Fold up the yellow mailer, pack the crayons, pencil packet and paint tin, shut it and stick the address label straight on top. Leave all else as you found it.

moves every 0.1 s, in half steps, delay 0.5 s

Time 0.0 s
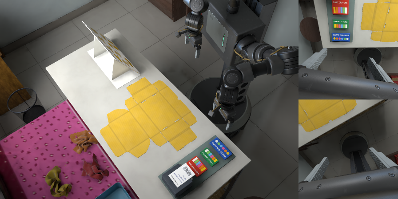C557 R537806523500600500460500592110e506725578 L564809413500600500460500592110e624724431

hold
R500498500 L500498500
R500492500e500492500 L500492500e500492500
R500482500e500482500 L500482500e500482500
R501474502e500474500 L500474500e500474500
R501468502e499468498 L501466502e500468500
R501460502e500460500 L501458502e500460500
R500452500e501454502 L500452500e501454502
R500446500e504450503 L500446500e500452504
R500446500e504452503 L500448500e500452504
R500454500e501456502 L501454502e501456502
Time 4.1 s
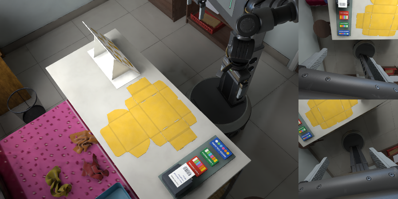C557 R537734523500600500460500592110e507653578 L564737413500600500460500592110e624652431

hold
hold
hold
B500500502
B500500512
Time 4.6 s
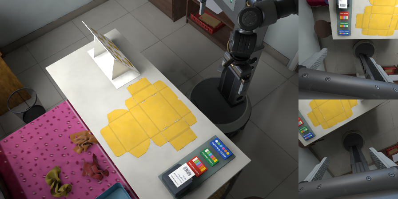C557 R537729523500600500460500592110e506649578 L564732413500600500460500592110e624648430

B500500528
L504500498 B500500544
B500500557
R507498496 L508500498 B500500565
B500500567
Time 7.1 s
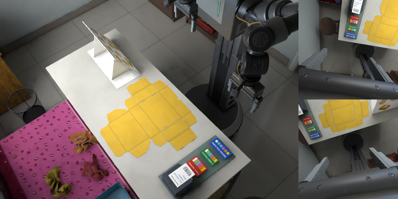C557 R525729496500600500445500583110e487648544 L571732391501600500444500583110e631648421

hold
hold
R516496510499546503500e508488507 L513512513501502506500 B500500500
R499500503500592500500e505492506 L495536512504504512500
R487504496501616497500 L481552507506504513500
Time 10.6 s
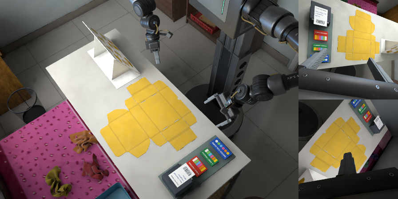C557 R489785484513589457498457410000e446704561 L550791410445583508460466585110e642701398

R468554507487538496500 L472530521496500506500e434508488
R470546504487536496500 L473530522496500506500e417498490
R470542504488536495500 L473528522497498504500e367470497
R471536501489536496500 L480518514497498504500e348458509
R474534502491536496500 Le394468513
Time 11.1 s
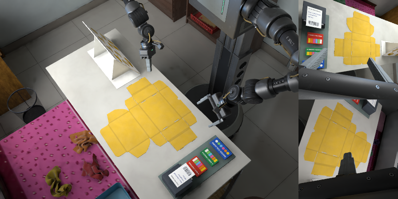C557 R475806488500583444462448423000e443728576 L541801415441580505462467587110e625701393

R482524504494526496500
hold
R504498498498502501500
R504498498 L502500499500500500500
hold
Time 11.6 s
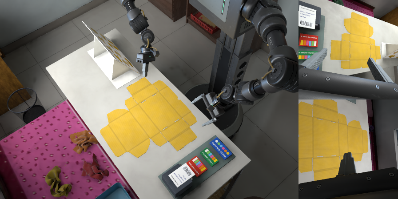C557 R468817488484578439438444445000e445742582 L535806419438579502463468587110e596696393

L496500502
hold
hold
R504498500
L503500501
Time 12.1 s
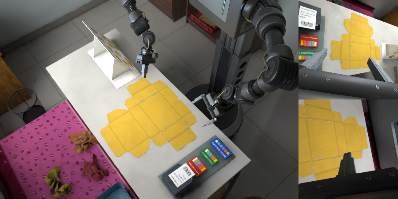C557 R467818488481577439435444449000e445743583 L536806419438578502463468587110e595695393

hold
hold
hold
hold
hold
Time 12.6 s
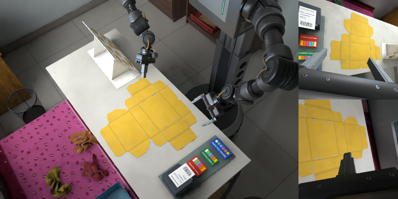C557 R467818488481577439435444449000e445743583 L536806419438578502463468587110e596695393

hold
hold
hold
L500498500
L504498494498498501500
L508496480496496500500
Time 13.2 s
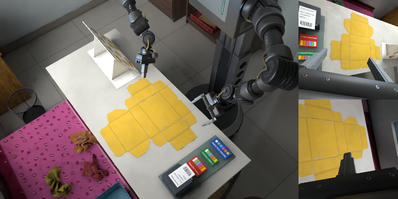C557 R467818488482577439435444449000e445743583 L536806420438578502463468587110e596695393

L516492465493494499500e533494499
L524488450488490499500e550490497
L533486436486486498500e566492498
L541486426484484499500e580496500
L548486422484482499500e591500504
L555488423483480497500e597508507
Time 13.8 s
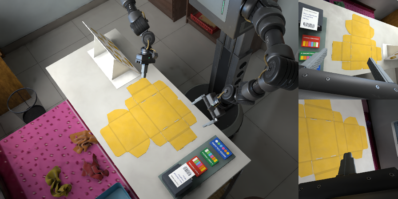C557 R467818488482577439435444449000e445744583 L537806417438578499461470587110e597695393

L562492427485478496500e606518512
L568500435487476497500e614534517
L567508446490476498500e612548522
L562518462492478497500e607564527
L551530477496480496500e597586532
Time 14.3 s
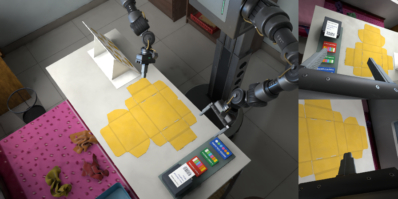C557 R467818488482577439435444449000e445744583 L549802397441578479448483584110e620694394

L536540496499484498500e581604533
L516546514502488499500e565614537
L495550530504492500500e543622537
L473552545509496500500
L450548556510502502500
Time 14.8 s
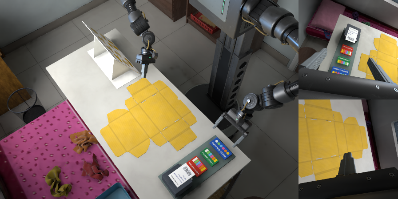C557 R467818488482577439435444449000e445744583 L565805385449577462432491573110e648708400

L434542564509508504500
L420534572509512504500
L410524574507516505500
L402514576505518506500
L403504575504520507500e431588523
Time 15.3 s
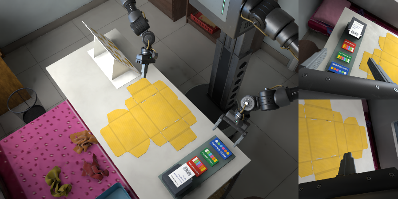C557 R467818488481577439435444449000e445743583 L562818394450579463428487568110e657740410

L410494570503520505500e430574522
L418488564501518506500e431558519
L428484554501516506500e437544513
L442486545500514504500
L454488534500512504500
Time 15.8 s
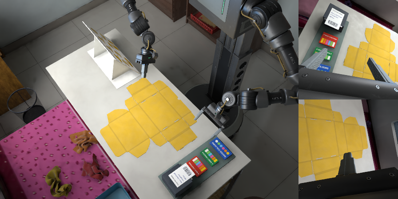C557 R467818488481577439435444449000e445744583 L538823412442578475440479577110e643767416

L470490524499508503500
L486494512
L497498504
hold
hold
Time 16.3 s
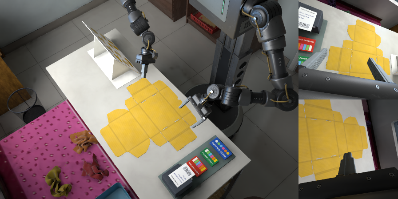C557 R467818488482577439435444449000e445744583 L521820425436575484452477585110e628778419

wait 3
L500500500
hold
hold
R492514497496514497500 L495508507499500498500
R485528496490528494500 L487516515498500496500
R480536496487536493500 L485520519499498494500
R478534500488538495500e516540501 L485518519498498492500
R480532501491536496500 L485518519498498492500
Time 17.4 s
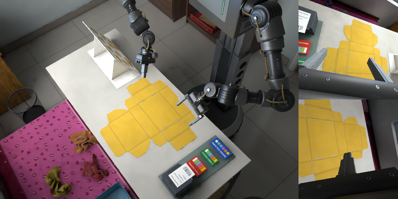C557 R467818488482577439435444449000e445744583 L519820426435575485453477585110e626779420

R480530501491536496500 L487520518497498495500
R482530500493536495500 L487520520497498495500
R481528503492536493500 L487520520498498492500
R482526504494536492500 L485518519498498492500
R482526504494536492500 L485520519499500494500
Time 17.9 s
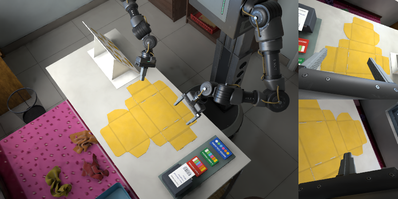C557 R463825488469573439422444472000e449753583 L516824430439577483451480585110e619783422

R481524503496536491500 L487522518499500494500
R481522503496536488500 L487520518499498494500
R484520504497534486500e528536493 L487518518496498493500
R485518505496534484500 L486518521496498493500
R483516506496534482500 L485520519498498492500
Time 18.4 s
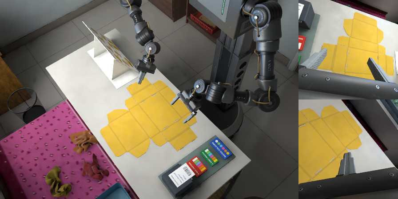C557 R459832488457572446415448498000e454761582 L512828434443580481449484585110e613787425

R485518505495532480500 L487520520499498494500
R485516505495532480500 L487520520499498494500
R483514506496532482500 L487520518499498494500
R485514505495532480500 L487518518498498492500
R483514506495530480500 L487518518
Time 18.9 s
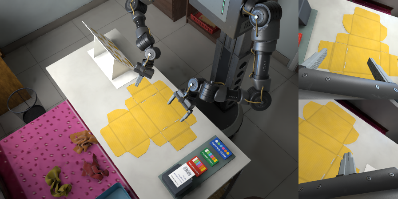C557 R454838489450577460414459530000e462774581 L508834439449583479447489584110e604791431

R483516506495530480500e521518487 L486520521497498495500
R479516506495530480500 L487520518498498492500
R476516505494532479500 L486518521498498492500
R475516508494530479500 L487518518499498494500
R469520509494528479500 L487518518497498495500
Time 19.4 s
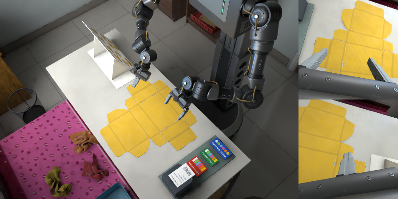C557 R449843490454584470420477556000e471782579 L505839444455586477445493583110e597793435

R466520508495526480500 L488518517497500495500
R477514507497518486500 L492512511
L497504504501500497500
L500500500
hold
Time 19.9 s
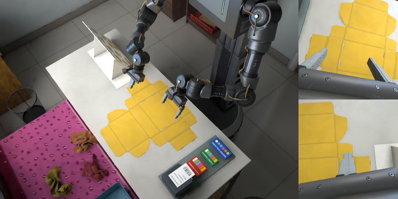C557 R443847492464590477436494576000e475785575 L501844449460588475443498582110e591795439

R500500500
hold
hold
hold
R496518506 L494536505504500494500
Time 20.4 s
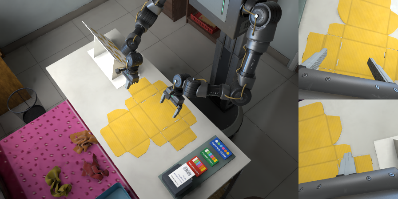C557 R439849493469593479444500583000e475785574 L500846451463589474443500582110e588795441

R492540511 L486572512509500487500
R488552513 L480590514512500483500
R487552511 L480592514512500483500e448492517
R490550512 L480592514512500483500e442490522
R492550511 L484584513510500484500e443492529
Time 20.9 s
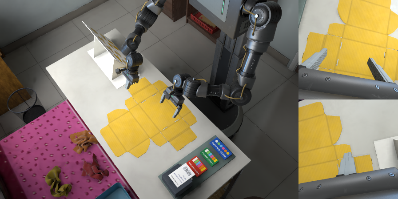C557 R439850493469593479443500582000e475785574 L499847451463589475443500582110e587795441

R492550511 L492562511508500489500e461496524
R492550511 L497534504
R496554506 L502518499
R503558496 L502512499
R507542492 L504512500
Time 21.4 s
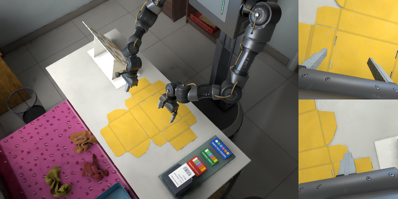C557 R436863496469593479444500583000e475785574 L495870454477596484443500582110e573793446

R506520490 L504512500
R508508489 L504512500
R509502487
R507492487
R507478487
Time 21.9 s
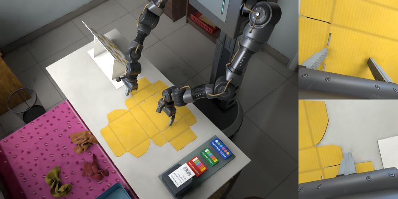C557 R436877497469593479443500583000e479786567 L494878455480597486443500582110e571793448

R513450480497498499500
R517436476e486496521
R505470493e488494513 L503514501
R487522515e496498504
R484552521
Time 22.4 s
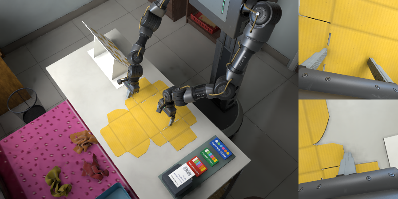C557 R437877496469593480444499583000e479786567 L494878455480597486443500582110e571793448

R491548509
R504528494
R510502484
R510472479
R513450476
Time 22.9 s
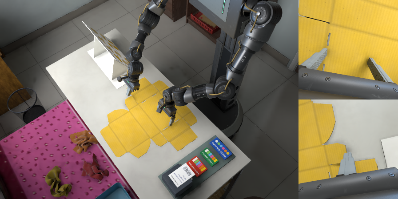C557 R437872496469593478443500582000e478785569 L494878455480597486443500582110e571793448

R520444468
R528452457
R537470444
R543488434499498498500
R537506439494490496500
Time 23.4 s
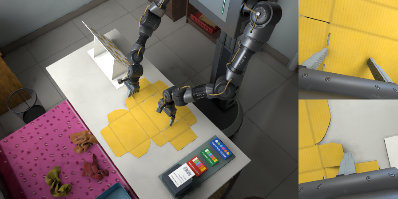C557 R438874494469593479443500582000e478785568 L494878455480597486443500582110e571793448

R524512454486482494500e501496488
R519514466480478492500e495498503
R519516466478476491500
R522534460478472491500
R524552459479472490500
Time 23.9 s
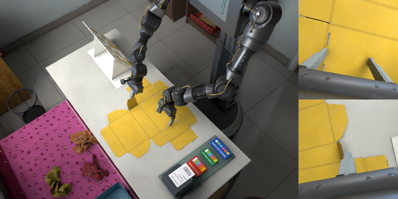C557 R446865482470593477442501582000e481785561 L494878455480597486443500582110e571793448

R516548470485482492500
R508530485
R502494495
R499458498
R497430499
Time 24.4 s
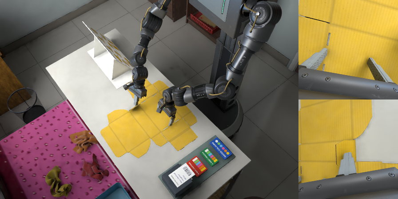C557 R453871472484588456427519566000e483784557 L494878455480597486443500582110e571793448

R503420505502500499500
R518434536510502497500e473502558
R534456568519506493500e482510563
R541480591521508494500e498520568
R540496598519510497500e510528573
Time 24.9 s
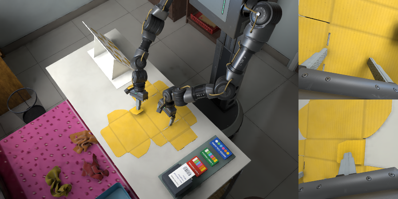C557 R454870470488587451424524561000e481784559 L494878455480597486443500582110e571793448

R541508600514512502500e516528577
R543516599513512503500
R540522598511512504500
R539524597509514504500
R539530595508514507500
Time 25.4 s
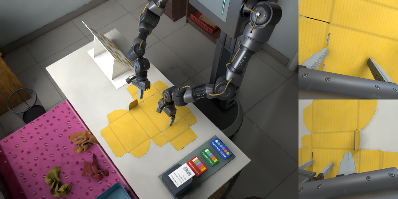C557 R461857484489592462427518566000e478788576 L494878455480597486443500582110e571793448

R539536595508514507500
R536546589512514505500
R533552580513514504500e513500549
R520538548508510503500
hold
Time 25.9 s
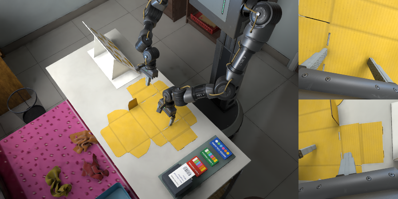C557 R472861510481594472435509576000e485794598 L494878455480597486443500582110e571793448

hold
hold
hold
hold
R498502496
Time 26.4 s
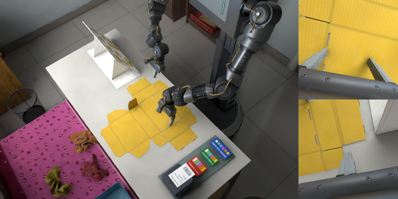C557 R479870528474595482443500582000e488794609 L494878455480597486443500582110e571793448

hold
R498502496
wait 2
R499528494502498499500
R500552491
R501546488
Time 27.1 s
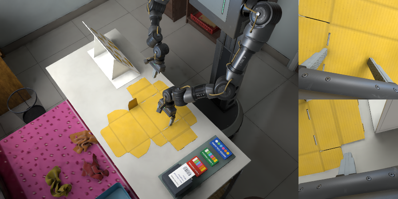C557 R479871528474595482443501582000e488794609 L494878455480597486443500582110e571793448

R503522487
R507508487
R509504487
R509494487
R507480487
R512452479
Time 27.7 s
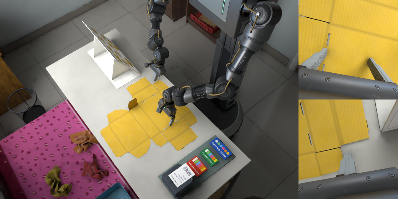C557 R479878527475595482443500582000e487795606 L494878455480597486443500582110e571793448

R516436474e515508495
R502470490e500498504
R485520514
R481550521
R491546509
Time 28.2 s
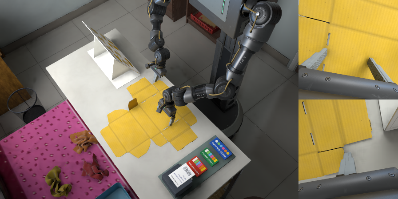C557 R480877525474595483443499582000e488796604 L494878455480597486443500582110e571793448

R502528495
R510502484
R513472480
R514450479
R520444468
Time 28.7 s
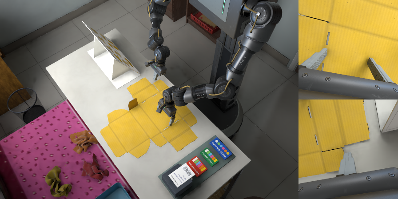C557 R480876525475595482443500582000e488795605 L494878455480597486443500582110e571793448

R528452457
R537470444
R543490434497498499500
R537504439493496495500e495500460
R525510456487494491500e483494484
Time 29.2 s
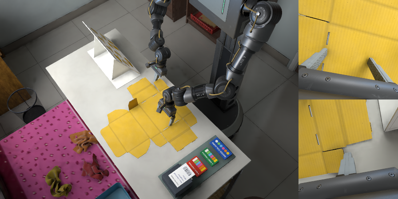C557 R482871523474595483443500582000e491797603 L494878455480597486443500582110e571793448

R521514465482492487500e481492498
R520520468482492487500 L502512499500500500500
R521534462479492486500
R524550463479492486500
R516548474487494491500
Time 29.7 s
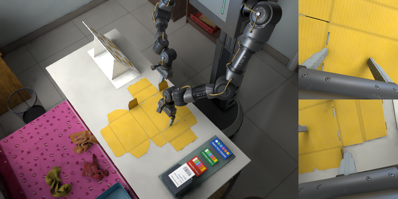C557 R491866509477595479442504581000e494799594 L494878455480597486443500582110e571793448

R506530486
R502492495 L503502501
R501460497 L503488501
R501432497 L502462499
R496418497501502502540e494496501 L505440497500500500460
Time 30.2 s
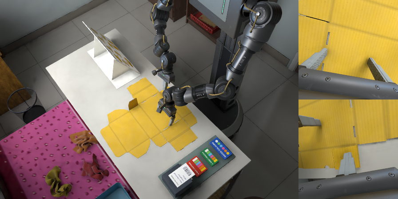C557 R497874501490592463438523575000e493799593 L494878455480597486443500582110e571793448

R473434491508504507540 L534438487503494501460
R447464479515504513540 L565446474506490504460
R438490462519504511540 L582458463512494510460e597516471
R445500449518504509540 L588470461514500515460
R457510441516504505540 L592484461513506518460
